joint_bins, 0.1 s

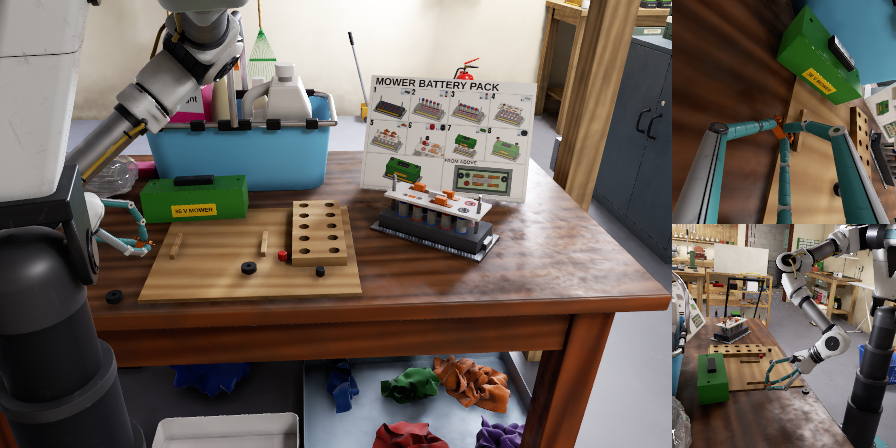R joints 68 8 -128 98 39 -99 -139, 502 -75 44, 49 -53 -70, -42 -84 35, 15, tips 0 -19 199, 5 3 196, -15 10 199. Torso joints 480. Base. Camera -524 -159 596, 84 -27 -47, -31 -95 0

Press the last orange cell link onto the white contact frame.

129 144 137 136 132 138 134 0 128 128 128 128 128 128 128 128 128 128 128 128 128
